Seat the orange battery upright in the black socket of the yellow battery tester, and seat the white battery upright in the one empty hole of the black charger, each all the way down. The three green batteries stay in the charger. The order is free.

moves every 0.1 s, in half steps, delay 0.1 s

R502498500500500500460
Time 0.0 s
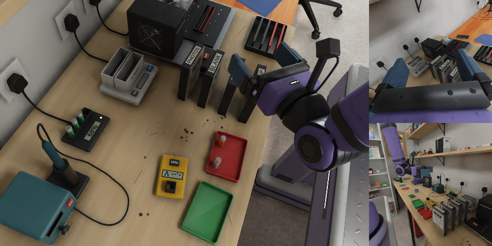C559 R543595344459507591591505541094e591492299

R497512495495498497460
R489532488490496492460
R486556485483494487473
R490576482474492483500
R496586482471490482500
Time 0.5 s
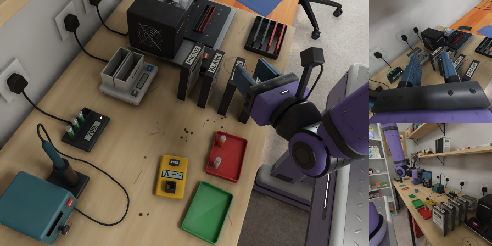C559 R540605342457519588590503544040e587494298

R498588482471488480500
R501590484471490480500
R502590483469490480500
R505588485469490480500
R507588486469488478500
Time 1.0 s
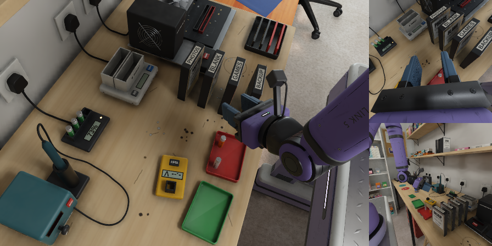C559 R540630337455549574585500552040e576501298

R510588488469488478500
R512588491471490480500e447540520
R515580495473490481500
R518572496476492485500
R518554500483494489500
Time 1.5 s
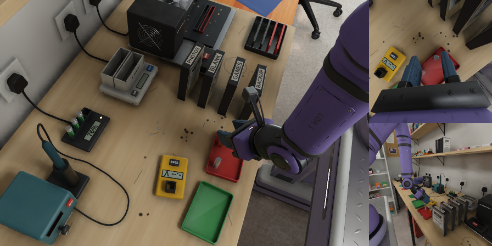C559 R542653335460575553580499560040e562512303

R519536504
R517518502
R509506502
hold
hold
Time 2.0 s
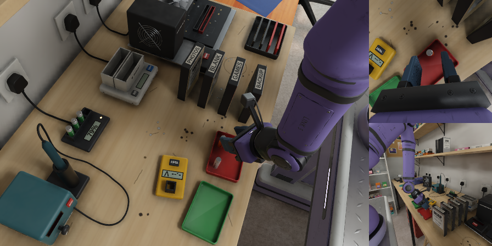C559 R545661335462579549578500562040e554518307

hold
hold
hold
R504496499
hold
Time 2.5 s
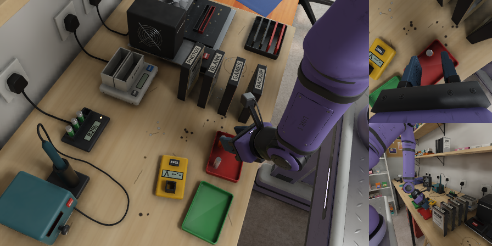C559 R545661335462579549578500562040e554519308

hold
R500502500
R491520508
R485538514
R485544514
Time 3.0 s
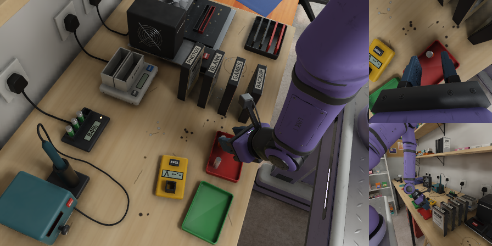C559 R544664336462579549579500562040e552520308

R490538508498500500500e470542504
R495524505
R498512502
R500504502
hold
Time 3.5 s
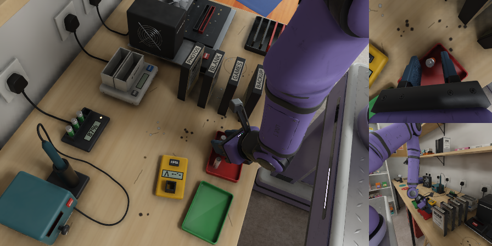C559 R542671338462579548579500562040e545530310

hold
R502498500500500500460
hold
hold
hold
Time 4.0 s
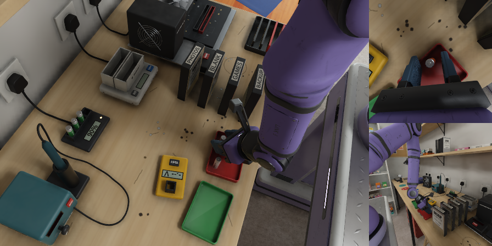C559 R542671338462579548579500562040e545530310

hold
hold
hold
hold
hold
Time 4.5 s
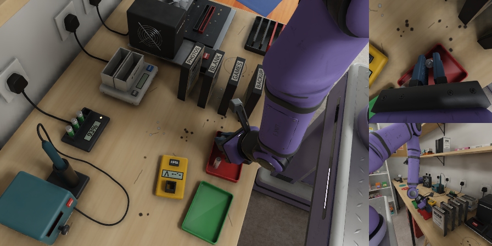C559 R542671338462579548579500562013e545530310

hold
R502498500500500500515
hold
hold
hold
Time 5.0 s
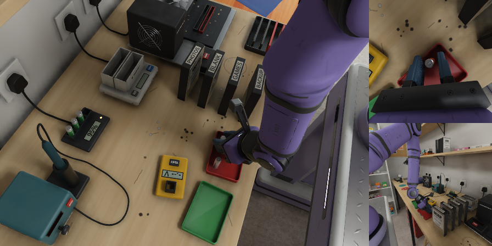C559 R542671338462579548579500562028e545530310

R502494500
R504486499
R504484499
R502490500
hold
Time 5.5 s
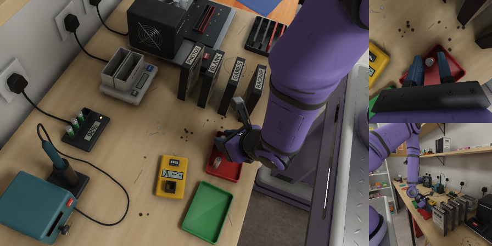C559 R542669338462579548579500562028e547528310

hold
R502498500500500500472
hold
hold
hold
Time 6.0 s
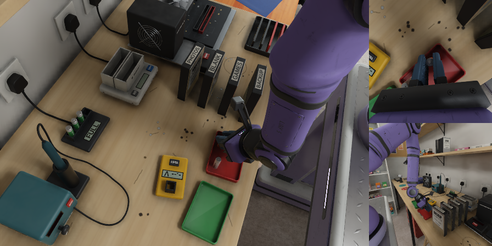C559 R542669338462579548579500562013e547527310

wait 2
R500478498
R495454495500496502500
R486434485500482502500
R476430473500470500500
R462442455500466500500
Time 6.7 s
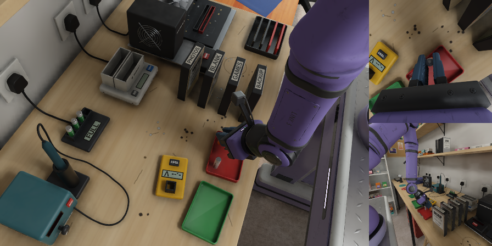C559 R540661337459579546575500566013e554518310

R450466441500464500500
R444486432500464500500e518488478
R444496432500464500500e505500476
R442500429500464500500
R442504431500466500500
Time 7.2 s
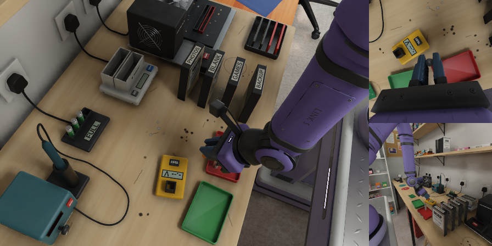C559 R527653321447579530549500587013e562510306

R450510439498468500500
R458514450498472500500
R472514465498482502500
R485514477500492502500
R494508489500498500500
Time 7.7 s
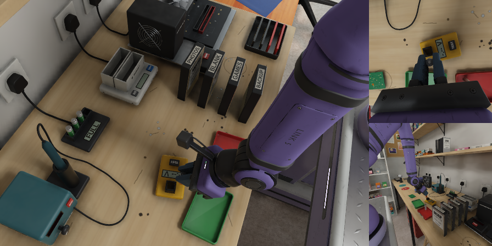C559 R514656306441579515524500597013e559514305

hold
hold
hold
R500498502
R495500503
R492500502
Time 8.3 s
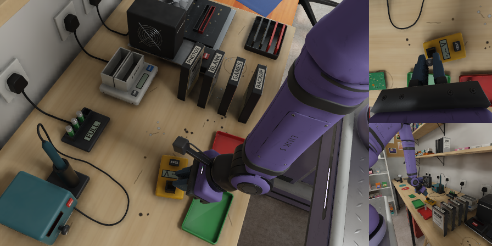C559 R513657305441579514523500597013e558516304

R492500502
R492500502
R490502502
R492502502e495506497
R492504502e495506497
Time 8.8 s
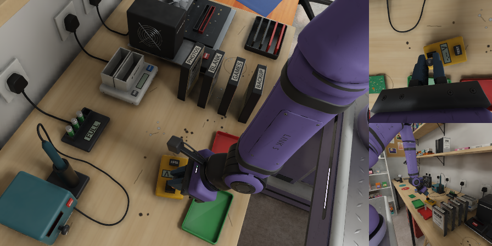C559 R510658305441579514523500597013e557517305

R494504501e494508499
R498506500e494508499
R502508500e492510500
R502510500e492510500
R502510502e492510500
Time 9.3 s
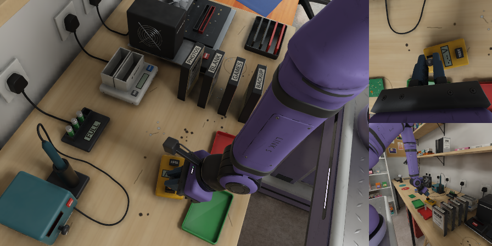C559 R508660306441579514523500597013e555519304

R502510502
R502508500
R502508500
R502508500
R502510500
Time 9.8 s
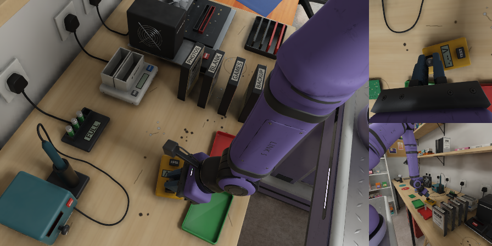C559 R508663306441579514523500597013e553521304

R502510500
R502508500
R502498500
hold
hold
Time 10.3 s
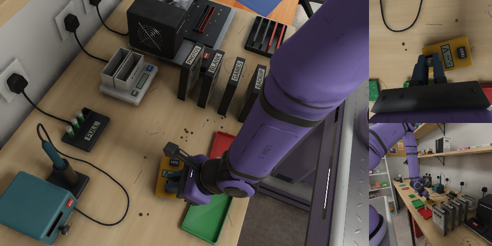C559 R508665306440579514523500597013e551523304

hold
hold
hold
R502498500500500500517
hold
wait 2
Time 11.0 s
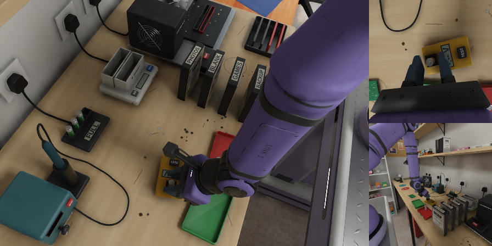C559 R508665306441579514523500597030e551523304

hold
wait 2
R508478500500500500510
R516456501500502500500
R534444505500512500500
R550444514500524498500
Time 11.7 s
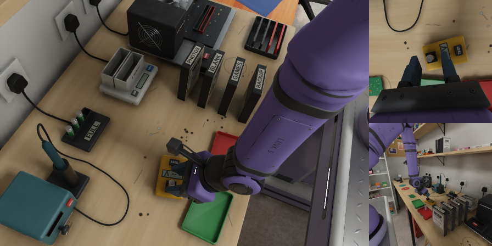C559 R511659306441579515525500597040e555519304

R569460526499530496500
R578480538500532498500
R583498542500532498500e513490493
R580510540497530497500e501502494
R569520536499528496500e487514495
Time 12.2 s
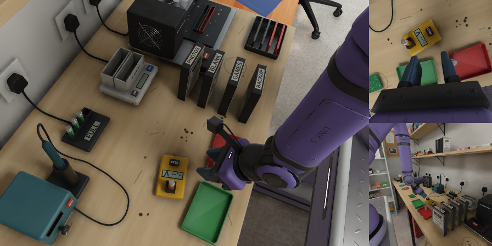C559 R530653314449581529550500586040e564509302

R558528531500524498500e475526497
R541526520500516498500
R522520509500508498500
R511510504
hold
